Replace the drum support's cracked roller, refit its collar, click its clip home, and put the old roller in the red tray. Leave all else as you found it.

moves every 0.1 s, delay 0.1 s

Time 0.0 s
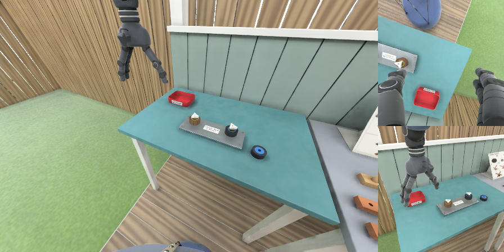C540 R454544385499600500403499522152t500408677i515590678m485590678e544449315

R500499499
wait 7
R499499499
Rt500501500i500498500m500498500
Rt500496497i500496500m500496500
Rt500512504i500479506m500479506
Rt500525508i500476506m500476506
Rt500526508i500476505m500476505
Rt500519505i500476503m500476503
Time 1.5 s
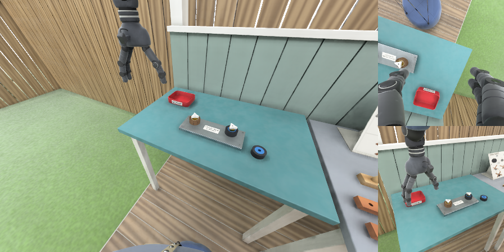C540 R454544385499600500403499522144t500413678i515579681m485579681e544449315

Rt500511501i500481501m500481501
Rt500509501i500484500m500484500
Rt500508500i500489499m500489499
Rt500509499i500491498m500491498
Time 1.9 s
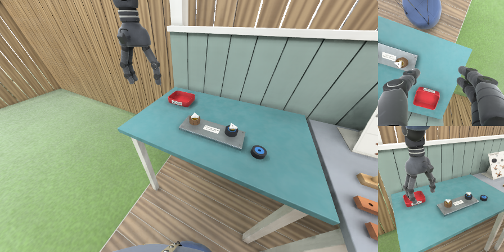C540 R454544385499600500403499522088t500439684i515549685m485549685e544449315

Rt500510498i500493497m500493497
Rt500511497i500494497m500494497
Rt500512497i500494497m500494497
Rt500513496i500493497m500493497
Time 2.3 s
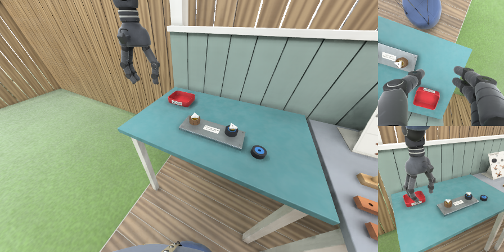C540 R454544385499600500403499522066t500451683i515539682m485539682e544449315

Rt500513495i500493497m500493497
Rt500510496
R499498498i500498499m500498499
Rt500502499
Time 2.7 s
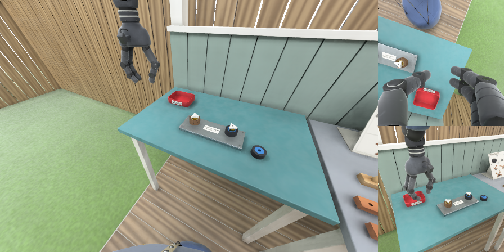C540 R454544385499600500403499522042t500466678i515531679m485531679e544449315

hold
hold
R509499498t500489494i500511492m500511492
R520499497t500493489i500504482m500504482
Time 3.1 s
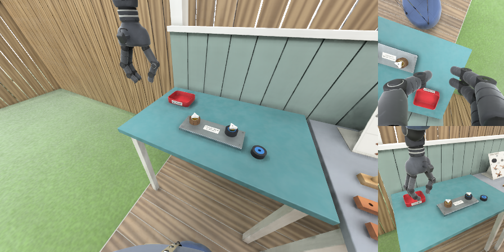C540 R454544384499600500403499522040t500468677i515531678m485531678e544449315

R533498496500501500500t500498483
R543499494500502500500t500504489i500501495m500501495
R550499494500504500500t500505498i500500503m500500503e546496495
R552499494500506499500t500495505i500498498m500498498e542490487
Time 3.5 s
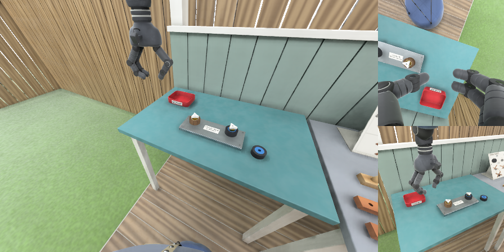C540 R467544383499600500403499524047t500464661i515534662m485534662e557448315

R552501493500507499500t500497499e539488482
R550504493500507499500t500500495e541494487
R548513494499507499500t500507494i500498499m500498499e542504496
R545522496499507499500t500515492i500491496m500491496e540510501
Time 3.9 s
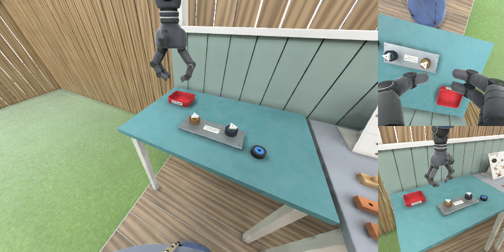C540 R489545380499600501406499533046t500463662i515532660m485532660e576444308

R537533496500507499500t500500501i500499499m500499499e536515507
R529539496500507499500t500496501i500503500m500503500e530519512
R518542497500505499500e522521516
R510542498e515522517
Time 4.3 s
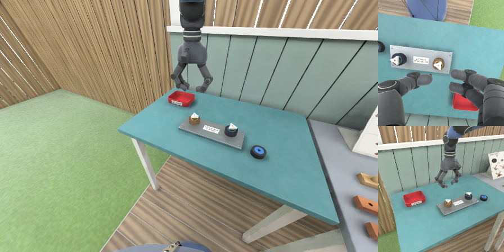C540 R506558378500600500409500543038t500469659i515529659m485529659e592450310

R504531498500501500500e508517514
R501519498e504511509
R499508498
hold
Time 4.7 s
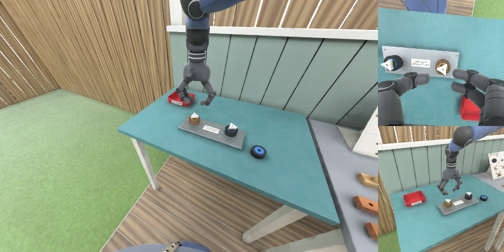C540 R509572378500600500411500545044t500466659i515533660m485533660e596456315

R499499500
hold
hold
hold
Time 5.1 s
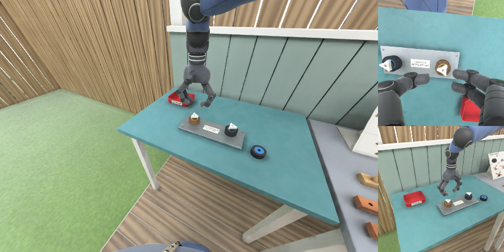C540 R509573378500600500411500545044t500466659i515533660m485533660e596457316

hold
R498499499
hold
R498499499
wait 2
R499508502
R500518504500501500500
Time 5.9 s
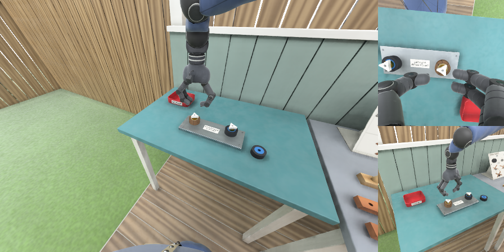C540 R509573378500600500411500545044t500466659i515533660m485533660e596457316

R500530506500502500500
R500537505500503500500e500520519
R499533502
R499523499
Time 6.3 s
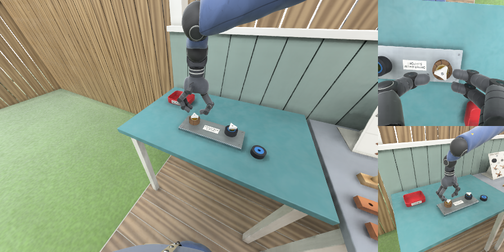C540 R509588380500600499412500548044t500466659i515533660m485533660e596464322

R499515498
R499511499
R499505500
R499501499
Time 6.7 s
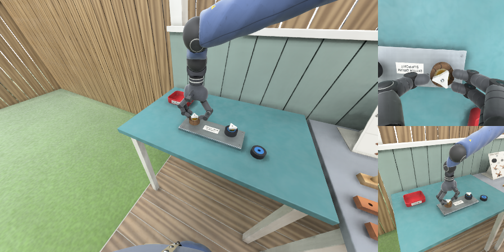C540 R509594380500600500412500548044t500466659i515533660m485533660e597468326

hold
hold
Rt500502500i500496500m500496500
Ri500495500m500495500
Rt500505500
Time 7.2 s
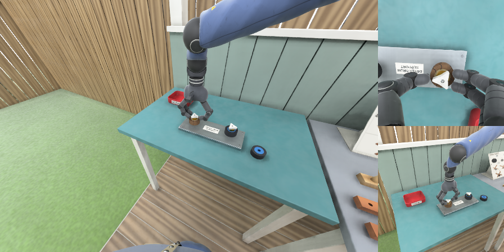C540 R509594380500600500412500548044t500466659i515533660m485533660e597469326

Rt500506500i500495500m500495500
Ri500496501m500496501
Rt500503500i500496501m500496501
Rt500498500i500495500m500495500
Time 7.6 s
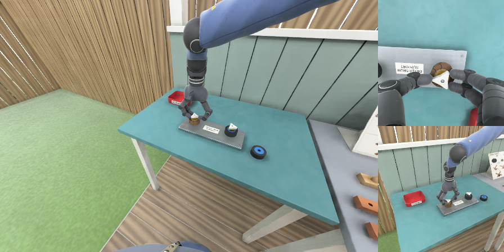C540 R509594380500600500412500548032t500472659i515526660m485526660e597469326

Rt500499500i500499500m500499500
Rt500507496i500494497m500494497
Rt500515492i500489494m500489494
Rt500520490i500485492m500484492
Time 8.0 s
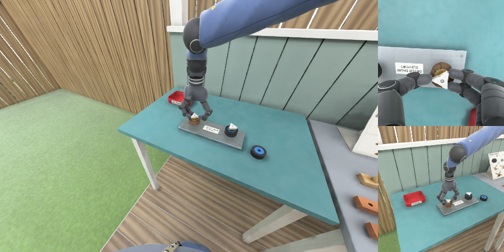C540 R509594380500600500412500548030t500471659i515524660m485524660e597469326

Rt500518491i500485493m500485493
Rt500519491i500484493m500483493
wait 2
R499496499i500484493
R499494499
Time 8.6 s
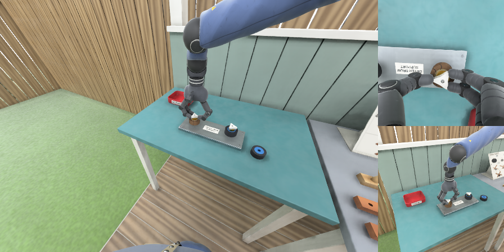C540 R509594380500600500412500548027t500474658i515523659m485523660e597469326

R499493500
R499493499
R499495499
R499495500
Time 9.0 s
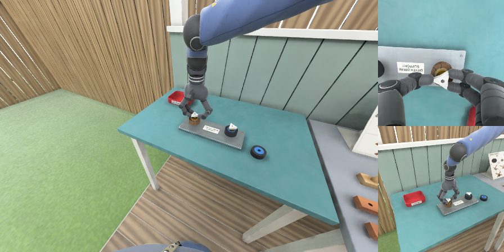C540 R509592380500600500412500548027t500474658i515523660m485523660e597468325

R499494500
R499491499
R499486499e498493494
R500483501
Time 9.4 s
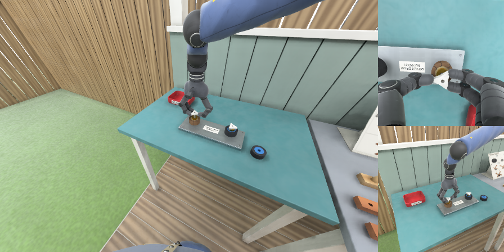C540 R509589380500600500412500548027t500474658i515523660m485523660e597467324

R503485509
R507489520
R511495533
R514501542e490506509
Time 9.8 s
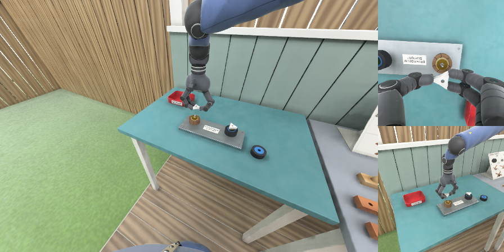C540 R512584387499600500412500548027t500474658i515523660m485523660e596464322

R515511543
R514521537
R509535525501499499500
R505543514e498526519
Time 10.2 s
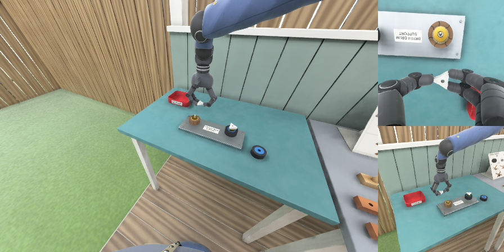C540 R519591403499600499412500548027t500474658i515523660m485523660e593469327

R501542505e500523516
R500533500e502520513
R499521498e503514509
R499513498e502510506
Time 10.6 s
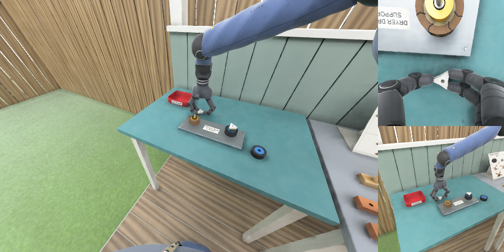C540 R519607406500600499412500547026t500474658i515523660m485523660e592478334

R499505499e501506503
Re500504502
hold
hold
R499500499t500509496i500491496m500491496
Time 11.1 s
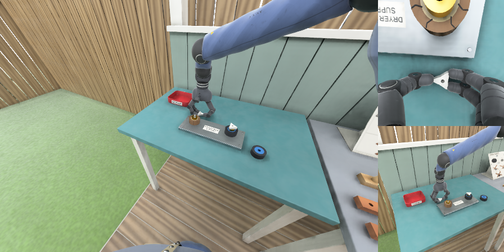C540 R519609406500600500412500547026t500474658i515523660m485523660e593480335

Rt500500501i500499500m500499500
Rt500499500i500501500m500501500
Rt500498499i500503500m500503500
R499498500t500497499i500504500m500504500
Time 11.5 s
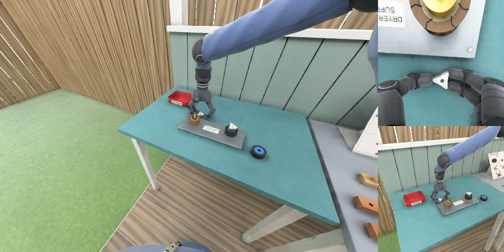C540 R520610406500600500412500547030t500472659i515524660m485524660e593480335

R499496500t500496500i500506500m500506500
R499489499
R499481499t500499501i500503500m500503500
R499468499e498485491
